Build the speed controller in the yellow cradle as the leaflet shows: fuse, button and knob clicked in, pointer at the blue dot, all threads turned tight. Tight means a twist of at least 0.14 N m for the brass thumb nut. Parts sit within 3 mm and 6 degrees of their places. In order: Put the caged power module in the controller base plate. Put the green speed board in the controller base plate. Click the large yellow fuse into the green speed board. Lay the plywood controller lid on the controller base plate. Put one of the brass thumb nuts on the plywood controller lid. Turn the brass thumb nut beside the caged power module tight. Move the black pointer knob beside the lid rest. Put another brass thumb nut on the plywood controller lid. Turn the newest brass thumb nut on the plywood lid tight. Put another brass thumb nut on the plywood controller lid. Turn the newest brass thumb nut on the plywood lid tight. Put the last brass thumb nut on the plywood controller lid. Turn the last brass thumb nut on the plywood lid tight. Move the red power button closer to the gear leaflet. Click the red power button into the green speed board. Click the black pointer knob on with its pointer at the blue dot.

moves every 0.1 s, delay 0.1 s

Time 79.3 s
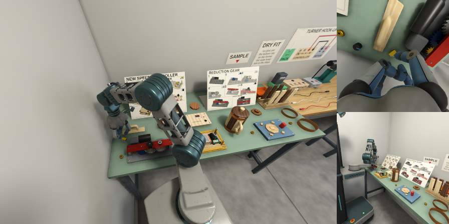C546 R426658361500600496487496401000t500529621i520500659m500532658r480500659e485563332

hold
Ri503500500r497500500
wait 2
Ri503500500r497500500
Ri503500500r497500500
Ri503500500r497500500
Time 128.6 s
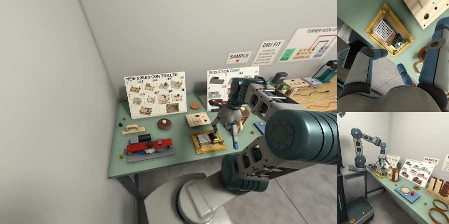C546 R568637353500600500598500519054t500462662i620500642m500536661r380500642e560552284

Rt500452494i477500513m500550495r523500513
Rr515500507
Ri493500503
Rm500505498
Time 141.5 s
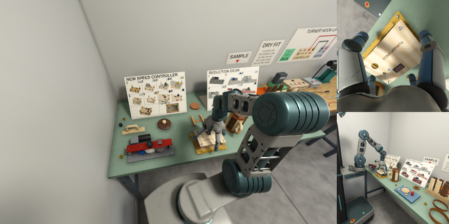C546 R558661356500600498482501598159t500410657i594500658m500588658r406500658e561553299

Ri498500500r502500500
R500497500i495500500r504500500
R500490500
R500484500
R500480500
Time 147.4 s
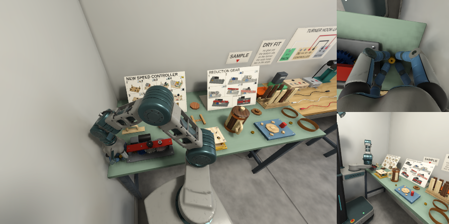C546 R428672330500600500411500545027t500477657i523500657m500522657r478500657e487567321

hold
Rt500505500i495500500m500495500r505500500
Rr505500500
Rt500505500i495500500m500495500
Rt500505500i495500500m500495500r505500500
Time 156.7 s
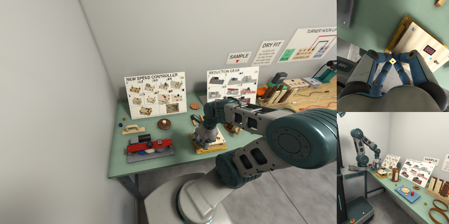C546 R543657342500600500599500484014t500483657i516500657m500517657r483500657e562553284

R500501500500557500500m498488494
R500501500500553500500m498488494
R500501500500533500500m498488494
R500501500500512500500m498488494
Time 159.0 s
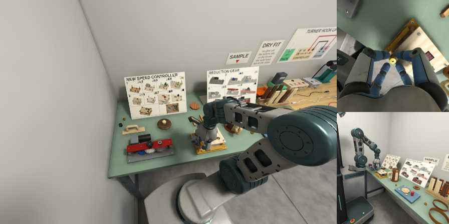C546 R543657342500600500597500523030t500476657i524500657m500525657r476500657e563552285

R500500500500446500500
R500500500500446500500
R500500500500446500500
R500500500500446500500
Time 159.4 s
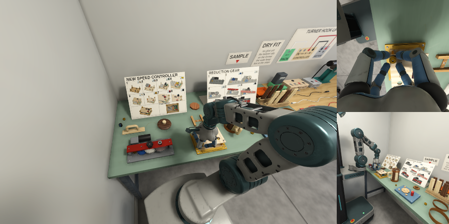C546 R543657342500600500552500586030t500476657i524500657m500525657r476500657e563552285

R500500500500446500500
R500500500500445500500
R500500500500445500500
R500500500500446499500
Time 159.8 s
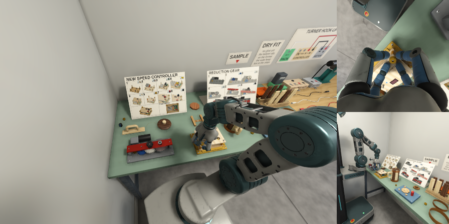C546 R543657342500600500474500597030t500476657i524500657m500525657r476500657e563552284

R500500500500446499500
R500500500500446500500
R500500500500446500500
R500500500500446500500
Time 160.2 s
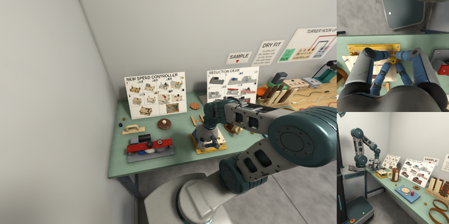C546 R544657342500600500413500549030t500476657i524500657m500525657r476500657e563552284

R499500500500446499500
R500500500500446499500
R500500500500445500500
R500500500500445500500
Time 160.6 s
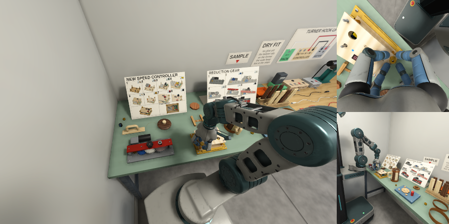C546 R543657342500600500404500472030t500476657i524500657m500525657r476500657e563552285

R500500500500446500500
R500500500500450500500
R500500500500468500500
hold
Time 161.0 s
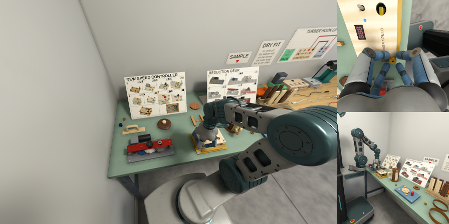C546 R543657342500600500448500415030t500476657i524500657m500525657r476500657e563552285

R500500500501498500500
hold
hold
Rt500505500i495500500m500495500r505500500
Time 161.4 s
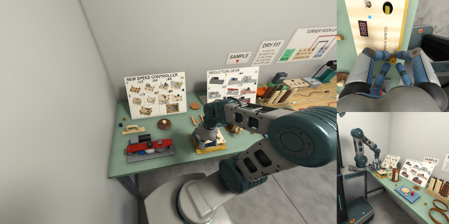C546 R543657342500600500452500412030t500476657i524500657m500525657r476500657e563552285

hold
Rt500505500m500495500r505500500
Rt500505500i495500500m500495500r505500500
Rt500505500i495500500m500495500r505500500
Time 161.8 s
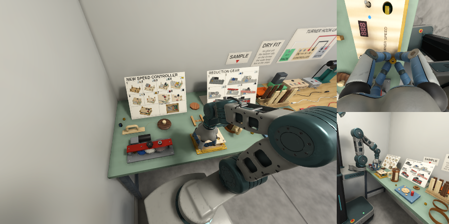C546 R543657342500600500452500412020t500481658i520500657m500520658r481500657e563552284

Rt500505500m500495500r505500500
Rt500502498i497500498m500497498r503500498
Rt500505497i493500496m500492496r508500496
Rt500508495i488500493m500488493r512500493
Rm500487493r513500493
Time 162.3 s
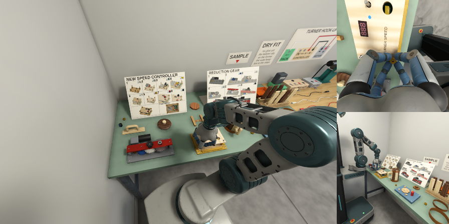C546 R543657342500600500452500412015t500483657i517500657m500518658r483500658e563552284

R500499500500504500500m500488494
R500499500500522500500r512500494
R500500500500542500500
R500500500500553500500
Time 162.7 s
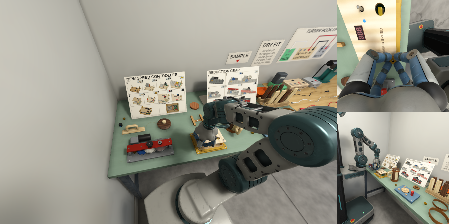C546 R543657342500600500434500425014t500484657i517500657m500517657r483500657e563552284

R500500500500555500500
R500500500500554500500
R499500500499554500500
R499500501499555500500
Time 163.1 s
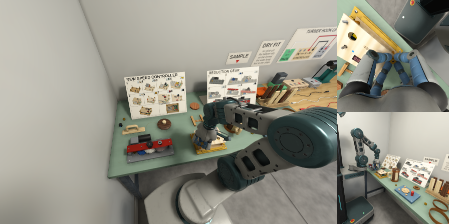C546 R544657342500600500400500494014t500484657i517500657m500517657r483500657e563552284

R500500501500555500500
R500500500501555500500
R500500500500554500500
R500500500500554501500
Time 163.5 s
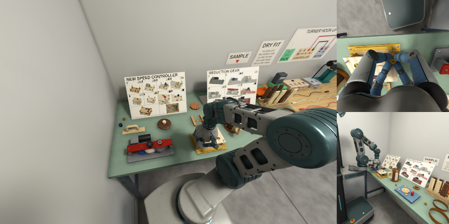C546 R543657342500600500427500568014t500484657i517500657m500517657r483500657e562553284

R500500501500555500500
R500500500500555500500
R500500501500554500500
R500500501500554501500
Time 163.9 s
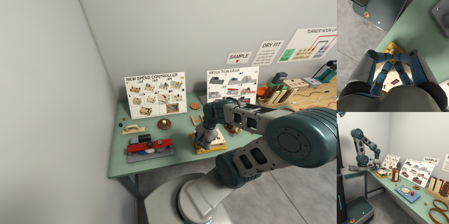C546 R544657342500600500498500600014t500484657i517500657m500517657r483500657e562553284

R500500501500555500500
R500500500500555500500
R500500500500555500500
R500500500500554500500
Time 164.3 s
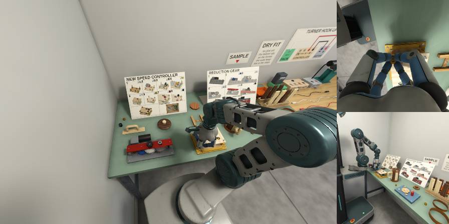C546 R543657342500600500570500571014t500484657i517500657m500517657r483500657e562553284

R500500501500554500500
R500500500501555500500
R500500500501555500500
R500500500500554500500
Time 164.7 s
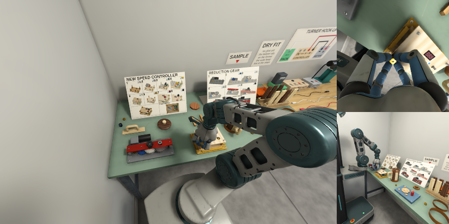C546 R543657342500600500600500499014t500484657i517500657m500517657r483500657e562553284

R500500500500554500500
R500499500500555500500
R500499500500551500500e496500498
R500500500500532500500e495500498
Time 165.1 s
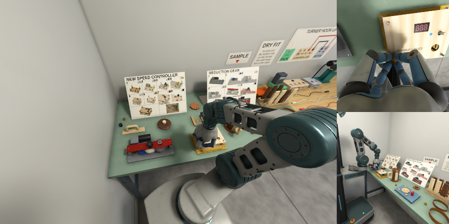C546 R543657342500600500570500428014t500484657i517500657m500517657r483500657e562553284

R500500500500512500500e496500498
Re496501497
Re496500497
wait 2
Rt500505498i492500497m500491496r509500496
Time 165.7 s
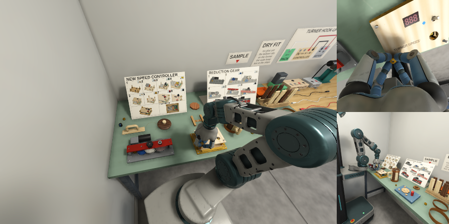C546 R543657342500600500555500416014t500484657i517500657m500517657r483500657e562553284

Rt500502499i497500499m500497499r503500499
Rt500499500i501500500m500501500r499500500
Rt500497500i503500500m500503500r497500500
Rt500495500i505500500m500505500r495500500
Rt500494500i506500500m500506500r494500500
Ri504500500m500504500
hold
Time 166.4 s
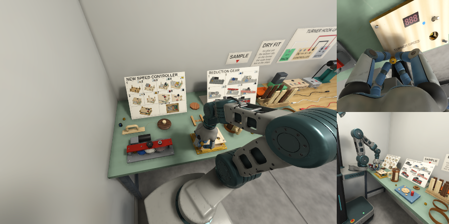C546 R543657342500600500555500416025t500478657i522500657m500522658r478500658e562553284

R500500500501497500500r499500500
R500499500501478500500e504497502
R500499500500458500500
R500499500500448500500
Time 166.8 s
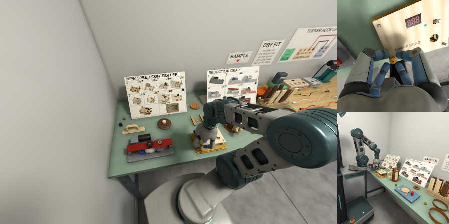C546 R544657342500600500565500424029t500476657i524500657m500524658r476500658e563552284

R499500501500446500500
R500500500500445500500
R501500499500445500500
R500500500500446500500
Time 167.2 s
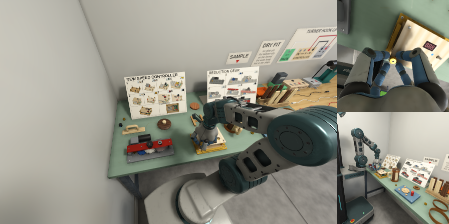C546 R543657342500600500600500492029t500476657i524500657m500524658r476500658e563552285

R500500500500446500500
R500500500500446500500
R500500500500446500500
R500500500500445500500
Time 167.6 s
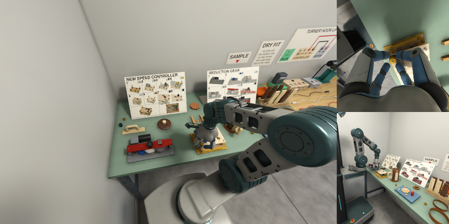C546 R543657342500600500576500566029t500476657i524500657m500524658r476500658e563552285

R500500500500445500500
R500500500500446500500
R500500500500446500500
R500500500500446499500
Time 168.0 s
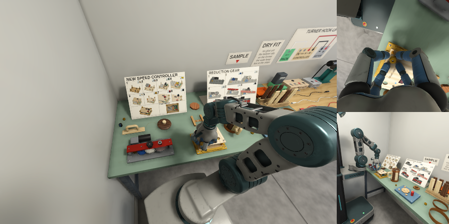C546 R543657342500600500505500600029t500476657i524500657m500524658r476500658e563552284

R500500500500446499500
R500500500500445500500
R500500500500445500500
R500500500500446500500
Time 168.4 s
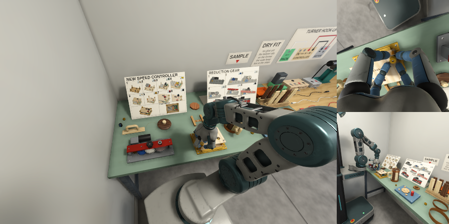C546 R543657342500600500432500573029t500476657i524500657m500524658r476500658e563552285

R499500500500446500500
R500500501500446500500
R500499500500446499500
R500499500500445499500
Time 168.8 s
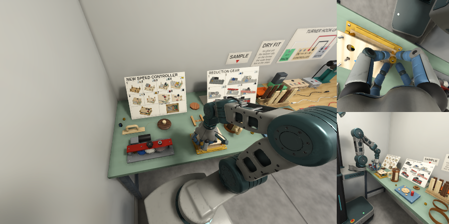C546 R543657342499600500400499503029t500476657i524500657m500524658r476500658e563552285

R500500500500445500500
R500500500500446500500
R500500500501450500500
R500500500501468500500
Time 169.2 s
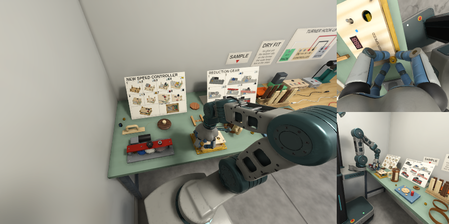C546 R543657342500600500428500430029t500476657i524500657m500524658r476500658e563552285

R500500500500488500500
R500500500
hold
Rt500504500i496500500m500495500r506500500
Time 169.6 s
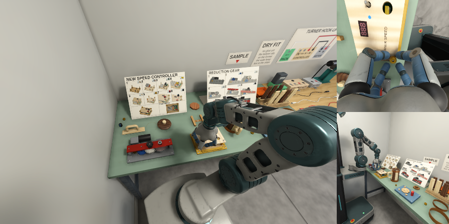C546 R543657342500600500451500413029t500476657i524500657m500524658r476500658e563552285

hold
Rt500505500i496500500m500495500r506500500
Rt500505500i496500500m500494500r506500500
Rt500505500i496500500m500494500r506500500
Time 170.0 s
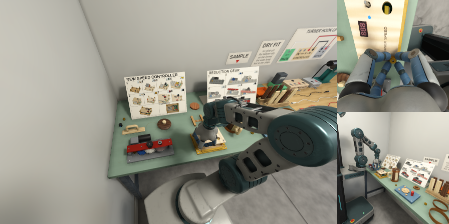C546 R543657342500600500451500413020t500480657i520500657m500519658r481500658e563552285

Rt500505500i496500500m500499499r501500499
Rt500502499i497500499m500496498r504500498
Rt500504497i493500496m500491495r509500495
Rt500506496i490500494m500487494r513500494
Rt500505497i492500496m500490495r510500495
R500500500500503500500
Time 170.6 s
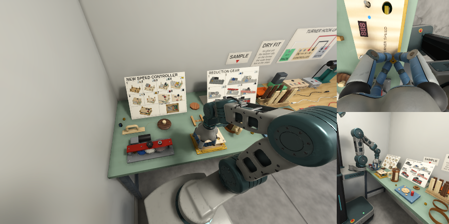C546 R543657342500600500451500413015t500483657i518500657m500517658r483500658e563552285

R500500500500522500500
R500500500500542500500
R500500500500553500500
R500500500500555500500t500506498i491500496m500489495r511500495
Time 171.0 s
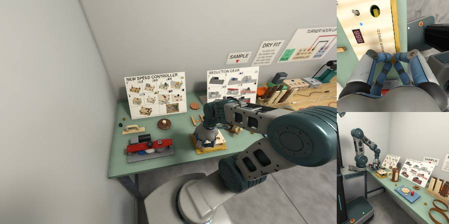C546 R543657342500600500427500432015t500483657i518500657m500517657r484500658e563552285

R500500500500554500500t500507497i490500495m500488494r512500494
R500501500500554500500i489500495m500487494r513500494
R500501500500555500500
R500500500500555500500e501499502
